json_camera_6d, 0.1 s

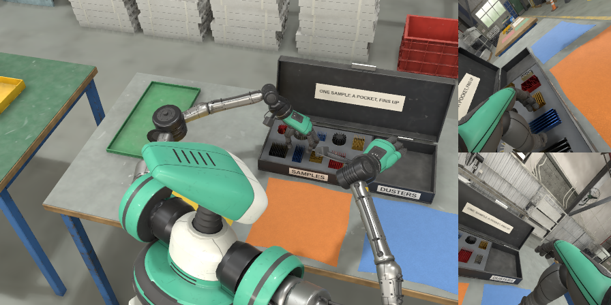R 384 29 1253, 32 38 87, 56 -82 15, 96, tips 15 -12 123, 21 106 124, 4 106 125, -13 107 122, -28 104 102. L 237 -19 1633, 6 71 70, -95 -16 25, 49, tips 15 -16 125, 24 -78 126, 6 -82 125, -10 -40 66, -21 -39 59. Base. Camera 1253, -6 -70 -71
{"right": {"position": [0.384, 0.029, 1.253], "rotation": [-0.766, -0.431, 0.477, 0.556, -0.817, 0.153], "gripper": 0.096, "thumb": [0.015, -0.012, 0.123], "index": [0.021, 0.106, 0.124], "middle": [0.004, 0.106, 0.125], "ring": [-0.013, 0.107, 0.122], "little": [-0.028, 0.104, 0.102]}, "left": {"position": [0.237, -0.019, 1.633], "rotation": [-0.291, 0.687, -0.665, -0.954, -0.162, 0.251], "gripper": 0.049, "thumb": [0.015, -0.016, 0.125], "index": [0.024, -0.078, 0.126], "middle": [0.006, -0.082, 0.125], "ring": [-0.010, -0.040, 0.066], "little": [-0.021, -0.039, 0.059]}, "base": [0.000, 0.000, 0.000]}

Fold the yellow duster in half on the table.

{"right": {"position": [0.384, 0.029, 1.252], "rotation": [-0.766, -0.431, 0.477, 0.555, -0.817, 0.153], "gripper": 0.096, "thumb": [0.015, -0.012, 0.123], "index": [0.021, 0.106, 0.124], "middle": [0.004, 0.106, 0.125], "ring": [-0.013, 0.107, 0.122], "little": [-0.028, 0.104, 0.102]}, "left": {"position": [0.234, -0.040, 1.612], "rotation": [-0.241, 0.695, -0.677, -0.968, -0.125, 0.216], "gripper": 0.051, "thumb": [0.015, -0.014, 0.125], "index": [0.024, -0.079, 0.125], "middle": [0.006, -0.081, 0.125], "ring": [-0.010, -0.040, 0.066], "little": [-0.021, -0.039, 0.060]}, "base": [0.000, 0.000, 0.001]}
